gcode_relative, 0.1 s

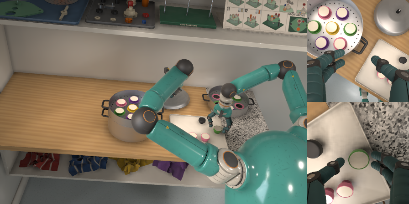R 421 -86 35, 1 -1 -100, -81 -59 0, 53, tips 0 -36 145, 12 34 147, -12 35 146. L 526 199 239, 42 -1 -91, -2 -100 0, 53, tips 0 36 145, 12 -34 146, -12 -34 147. Base. Camera -405 895 1097, 65 -45 -61, -50 -86 10

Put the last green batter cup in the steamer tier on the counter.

T1 G91 G1 X0.1 Y-0.1 Z-1.2 A0.0 B0.0 C0.0 S42.4
T1 M100 (thumb) 0.0 7.9 -0.1
T1 M100 (index) 0.0 -7.8 -0.1
T1 M100 (middle) 0.0 -7.8 -0.1
